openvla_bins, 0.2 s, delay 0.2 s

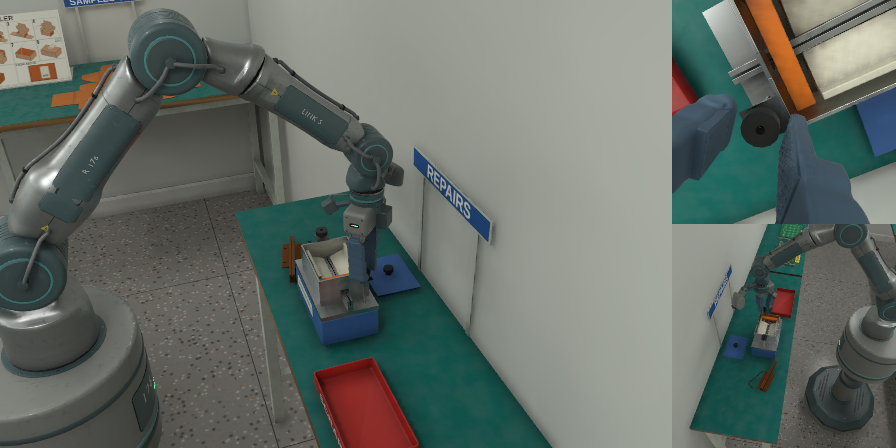R 61 79 1261, 3 85 53, 42 -49 76, 33. Base. Camera 898, -3 -85 -53

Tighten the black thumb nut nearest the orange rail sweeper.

128 129 128 128 128 128 95 128 128 128
